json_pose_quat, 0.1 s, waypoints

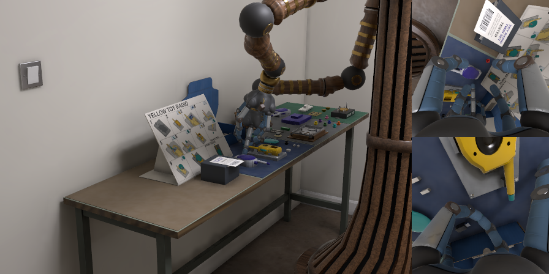R 548 94 12, 20 9 -98, 88 42 22, 0, tips 0 -8 163, 142 0 161, 0 7 161, -140 0 163. L 391 353 167, 33 12 -94, 22 96 20, 80, tips 0 50 179, 50 0 179, 0 -50 179, -50 0 179. Base. Camera -689 2228 783, 54 -79 -28, -83 -56 -1
{"right": {"position": [0.548, 0.094, 0.012], "rotation": [0.059, 0.528, 0.842, 0.093], "gripper": 0.000, "thumb": [0.000, -0.008, 0.163], "index": [0.142, 0.000, 0.161], "middle": [0.000, 0.007, 0.161], "ring": [-0.140, 0.000, 0.163]}, "left": {"position": [0.391, 0.353, 0.167], "rotation": [0.158, 0.125, 0.976, 0.081], "gripper": 0.080, "thumb": [0.000, 0.050, 0.179], "index": [0.050, 0.000, 0.179], "middle": [0.000, -0.050, 0.179], "ring": [-0.050, 0.000, 0.179]}, "base": [0.000, 0.000, 0.000]}

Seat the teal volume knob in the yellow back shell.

{"right": {"position": [0.548, 0.094, 0.014], "rotation": [0.048, 0.529, 0.844, 0.073], "thumb": [0.000, -0.012, 0.162], "index": [0.140, 0.000, 0.162], "middle": [0.000, 0.012, 0.162], "ring": [-0.141, 0.000, 0.162]}, "left": {"position": [0.391, 0.353, 0.168], "rotation": [0.161, 0.118, 0.976, 0.082], "gripper": 0.079, "thumb": [0.000, 0.049, 0.179], "index": [0.049, 0.001, 0.179], "middle": [0.000, -0.049, 0.179]}}
